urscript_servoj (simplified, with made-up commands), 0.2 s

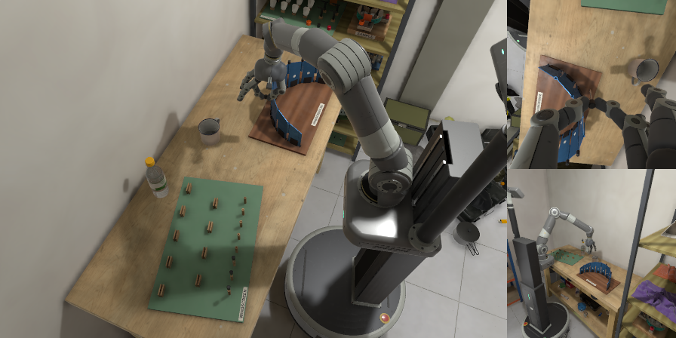R joints 4 28 -48 103 10 68 -83, 476 -347 256, 9 1 -100, 100 1 9, 6, tips 0 -15 175, 30 94 176, 0 14 178, -30 94 176. Torso joints 860. Base. Camera 361 697 1338, 9 -55 -83, -99 -15 0
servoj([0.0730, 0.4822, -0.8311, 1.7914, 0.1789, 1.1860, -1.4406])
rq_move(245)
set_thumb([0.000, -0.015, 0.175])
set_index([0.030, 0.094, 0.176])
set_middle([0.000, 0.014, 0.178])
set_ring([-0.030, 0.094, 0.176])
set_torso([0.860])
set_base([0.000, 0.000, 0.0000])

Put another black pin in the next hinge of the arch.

servoj([0.1958, 0.5559, -0.8190, 1.6631, 0.1865, 1.2724, -1.5447])
rq_move(255)
set_thumb([0.000, 0.000, 0.168])
set_middle([0.000, -0.011, 0.165])
set_base([0.000, 0.000, -0.0004])
